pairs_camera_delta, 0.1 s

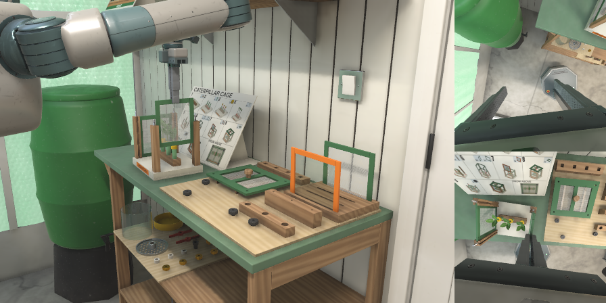R -176 -175 1341, 0 96 26, 50 23 -83, 5. L -772 -282 1471, 0 96 26, 86 14 -50, 128. Base. Camera 456, 0 -96 -26

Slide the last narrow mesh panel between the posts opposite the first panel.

R: position x=+0 y=+35 z=+10 rotation rx=+0.1 ry=+0.0 rz=+0.1 grip=-5 | L: position x=+0 y=+0 z=+0 rotation rx=+0.1 ry=+0.0 rz=+0.0 | base forward=+0 left=+0 turn_left=+0.0
